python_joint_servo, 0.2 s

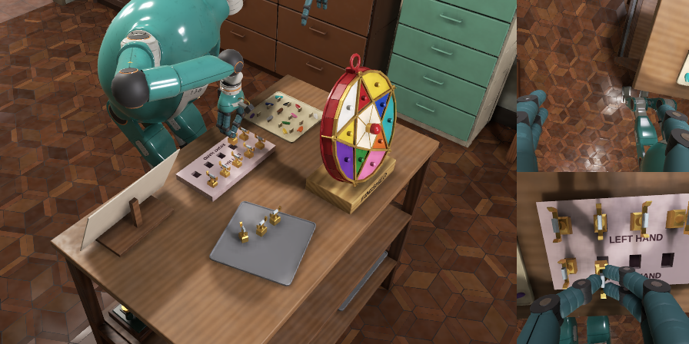R joints 127 84 -88 134 -76 80 -6, 383 -202 84, 1 0 -100, -15 -99 0, 0, tips 0 -9 145, 12 8 146, -12 8 146. L joints 114 115 -60 122 -62 103 -51, 362 379 211, 1 0 -100, 0 -100 0, 126, tips 0 75 145, 12 -74 147, -12 -74 147. Torso joints 363. Base. Camera 1063 -1255 1090, -35 64 -68, 87 50 2
right.servo_j([2.211, 1.475, -1.533, 2.344, -1.334, 1.403, -0.098])
right.gripper.move(0.000)
right.move_thumb(0.000, -0.009, 0.145)
right.move_index(0.012, 0.008, 0.146)
right.move_middle(-0.012, 0.008, 0.146)
left.servo_j([1.995, 2.000, -1.042, 2.122, -1.084, 1.798, -0.883])
left.gripper.move(0.126)
left.move_thumb(0.000, 0.075, 0.145)
left.move_index(0.012, -0.074, 0.147)
left.move_middle(-0.012, -0.074, 0.147)
torso.move(0.363)
base.move(0.000, 0.000, 0.000)

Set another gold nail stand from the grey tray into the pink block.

right.servo_j([2.209, 1.450, -1.541, 2.344, -1.355, 1.420, -0.079])
right.move_thumb(0.000, -0.001, 0.141)
right.move_index(0.012, 0.002, 0.144)
right.move_middle(-0.012, 0.001, 0.143)
left.servo_j([1.995, 2.000, -1.043, 2.122, -1.084, 1.798, -0.884])
